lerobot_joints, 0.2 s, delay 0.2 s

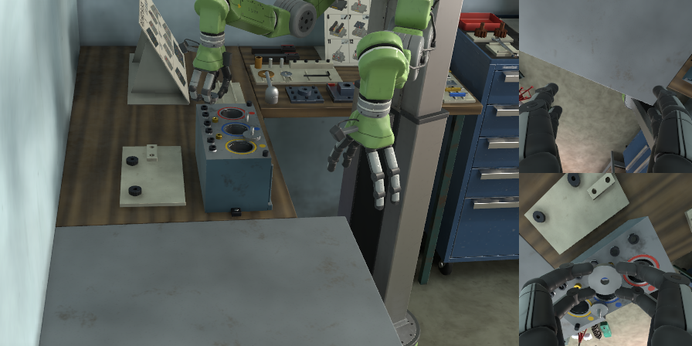R joints -14 -33 84 63 118 150 -81, 429 -108 212, 2 0 -100, -83 -55 -2, 26, tips 18 -22 130, 18 20 130, -18 19 130, -18 -21 131. L joints 40 -8 93 30 67 -156 117, 417 480 291, 0 0 -100, 0 -100 0, 126, tips 18 74 147, 18 -74 147, -18 -74 147, -18 74 147. Torso joints 842. Base. Camera 1255 1391 1017, -47 -72 -51, -85 52 6
{"right_j1.pos": -14.3, "right_j2.pos": -33.1, "right_j3.pos": 84.3, "right_j4.pos": 63.5, "right_j5.pos": 118.0, "right_j6.pos": 150.3, "right_j7.pos": -81.1, "right_grip.pos": 21, "right_thumb_x.pos": 18.3, "right_thumb_y.pos": -22.1, "right_thumb_z.pos": 130.5, "right_index_x.pos": 18.4, "right_index_y.pos": 20.2, "right_index_z.pos": 130.3, "right_middle_x.pos": -18.4, "right_middle_y.pos": 19.3, "right_middle_z.pos": 130.1, "right_ring_x.pos": -18.4, "right_ring_y.pos": -20.9, "right_ring_z.pos": 130.7, "left_j1.pos": 40.1, "left_j2.pos": -7.8, "left_j3.pos": 93.3, "left_j4.pos": 30.3, "left_j5.pos": 67.1, "left_j6.pos": -156.1, "left_j7.pos": 117.0, "left_grip.pos": 100, "left_thumb_x.pos": 18.4, "left_thumb_y.pos": 74.0, "left_thumb_z.pos": 146.6, "left_index_x.pos": 18.4, "left_index_y.pos": -74.1, "left_index_z.pos": 146.5, "left_middle_x.pos": -18.4, "left_middle_y.pos": -74.1, "left_middle_z.pos": 146.5, "left_ring_x.pos": -18.4, "left_ring_y.pos": 74.1, "left_ring_z.pos": 146.5, "t1.pos": 841.7, "forward.pos": 0.0, "left.pos": 0.0, "turn_left.pos": 0.0}

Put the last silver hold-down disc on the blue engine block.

{"right_j1.pos": -24.5, "right_j2.pos": -47.0, "right_j3.pos": 81.0, "right_j4.pos": 80.0, "right_j5.pos": 117.7, "right_j6.pos": 150.7, "right_j7.pos": -71.3, "right_grip.pos": 9, "right_thumb_x.pos": 18.2, "right_thumb_y.pos": -19.6, "right_thumb_z.pos": 129.3, "right_index_x.pos": 18.4, "right_index_y.pos": 14.8, "right_index_z.pos": 128.0, "right_middle_x.pos": -18.4, "right_middle_y.pos": 15.4, "right_middle_z.pos": 128.5, "right_ring_x.pos": -18.4, "right_ring_y.pos": -14.8, "right_ring_z.pos": 127.8, "left_j1.pos": 40.0, "left_j2.pos": -7.7, "left_j3.pos": 93.1, "left_j4.pos": 30.4, "left_j5.pos": 67.0, "left_j6.pos": -156.0, "left_j7.pos": 117.0, "left_grip.pos": 100, "left_thumb_x.pos": 18.4, "left_thumb_y.pos": 74.0, "left_thumb_z.pos": 146.6, "left_index_x.pos": 18.4, "left_index_y.pos": -74.1, "left_index_z.pos": 146.5, "left_middle_x.pos": -18.4, "left_middle_y.pos": -74.1, "left_middle_z.pos": 146.5, "left_ring_x.pos": -18.4, "left_ring_y.pos": 74.1, "left_ring_z.pos": 146.5, "t1.pos": 841.8, "forward.pos": 0.1, "left.pos": -0.1, "turn_left.pos": 0.0}
